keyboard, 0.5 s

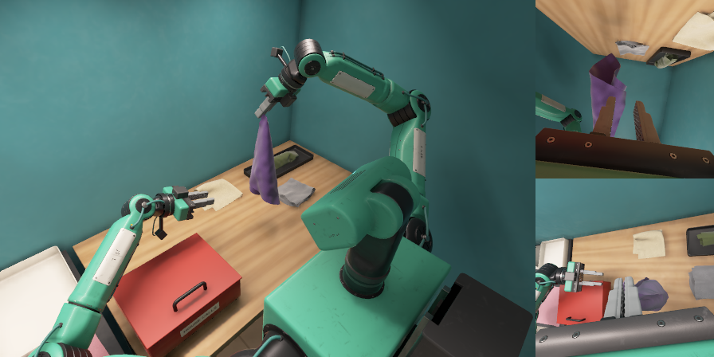R -7 401 836, -57 81 16, 58 26 77, 3. L -164 636 725, 74 30 60, -63 -1 78, 27. Base. Camera 841, 2 61 79, 100 -3 0

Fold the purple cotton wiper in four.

-
